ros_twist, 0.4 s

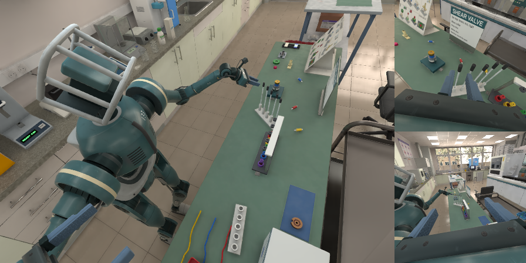R 308 -331 603, 38 92 -10, 92 -36 15, 110. L 502 616 233, 81 29 -51, 33 -94 -2, 27. Base. Camera 512 -354 924, -27 60 -75, 95 28 -12

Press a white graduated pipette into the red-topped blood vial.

right_twist: {linear: {x: 0.000, y: 0.000, z: 0.000}, angular: {x: 0.00, y: 0.00, z: 0.00}}
right_gripper: {position: 0.110}
left_twist: {linear: {x: 0.007, y: 0.011, z: -0.002}, angular: {x: 0.00, y: 0.00, z: 0.00}}
left_gripper: {position: 0.027}
cmd_vel: {linear: {x: 0.000, y: 0.000}, angular: {z: 0.000}}
